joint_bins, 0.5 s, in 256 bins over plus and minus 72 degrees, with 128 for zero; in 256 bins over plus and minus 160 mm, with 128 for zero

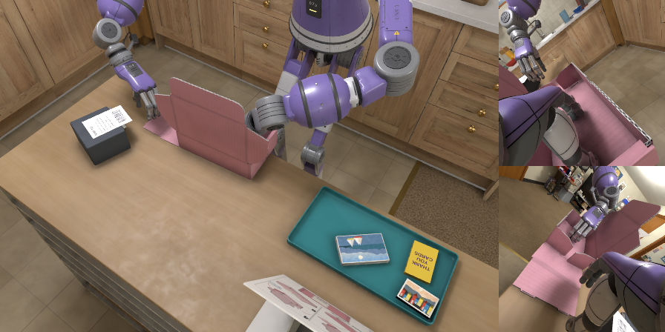R joints 103 50 -111 67 -32 51 78, 553 -244 58, 19 11 -98, 7 99 12, 62, tips 15 8 124, 21 85 125, 4 86 126, -12 86 122. L joints 89 33 -92 81 106 -50 -56, 489 40 17, 1 0 -100, 3 100 0, 69, tips 15 -4 125, 21 -89 125, 4 -88 125, -13 -89 122. Torso joints 481. Base. Camera 1086 476 864, -51 -35 -79, -56 83 0

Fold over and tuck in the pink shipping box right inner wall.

130 113 118 122 116 108 146 166 128 128 128 128 128 128 128 128 128 128 128 128 128 128 128 128 128 128 128 187 128 128 128 128 128 128 128 127 128 128 128 128 128 128 128 128
